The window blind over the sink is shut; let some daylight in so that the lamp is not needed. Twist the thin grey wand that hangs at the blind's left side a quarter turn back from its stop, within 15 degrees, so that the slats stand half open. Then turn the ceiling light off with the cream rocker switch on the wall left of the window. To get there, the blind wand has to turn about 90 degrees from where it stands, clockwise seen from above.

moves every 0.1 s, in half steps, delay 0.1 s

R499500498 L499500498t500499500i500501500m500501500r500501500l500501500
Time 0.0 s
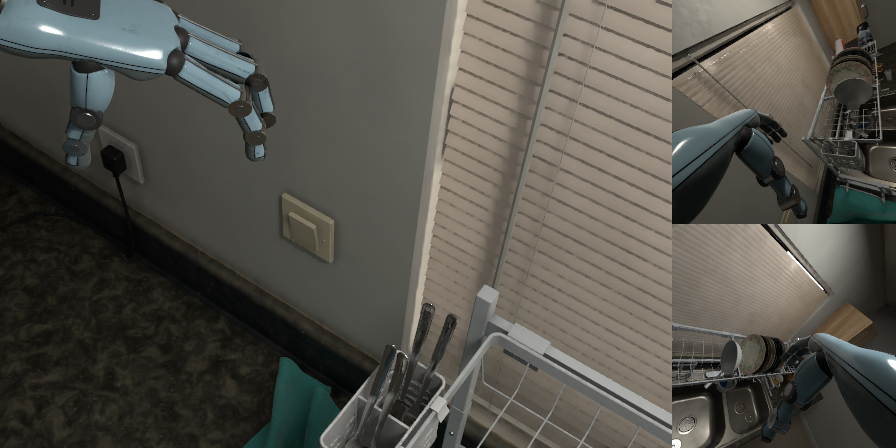C548 R504598262500600500599500516108t516523626i525655627m507655627r489656622l472656603e443612216 L467619373500600500401500485108t516477626i525345627m506345627r489344622l472344603e399637354

L505500502498498496500t500492502i500512500m500512500r500512500l500507503
L511502506496492491500t500490502l500511503
L520506511493486485500t500489500i500512500m500512500r500512500l500514502
L527510516490480478500t500489499i500512500m500512500r500512500l500512500
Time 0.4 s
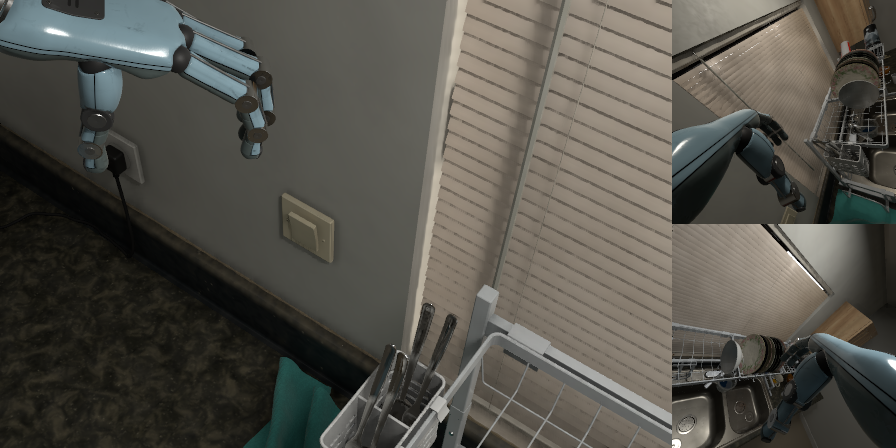C548 R504598261500600500599500516108t516523626i525655627m507655627r489656622l472656603e443612216 L470619375506600497402506479094t516468628i525357627m506357627r489356622l472357607e397640356

L536512521486476473500t500489499i500512500m500512500r500512500l500511499
L541514523483472468500i500512500m500512500r500512500l500511499
L543516522484468465500t500493499i500512500m500512500r500512500l500511500
L543516522484468464500t500491500i500512500m500512500r500512500l500512500
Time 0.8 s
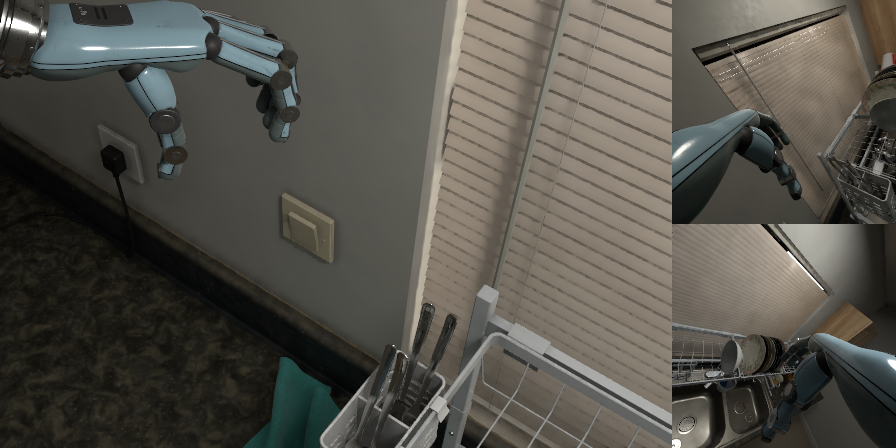C548 R504598262500600500599500516108t516523626i525655627m507655627r489656622l472656603e443612216 L479622379530595491413523457067t516456628i525373627m506372627r489372622l472372606e393650361

L545518522484468464500t500488500i500512500m500512500r500512500l500505500
L544518520484468465500t500488500i500505500m500505500r500505500l500505500
L544518520484470465500t500488499i500505500m500505500r500505500l500504500
L543518518484470464500t500499500i500502500m500501500
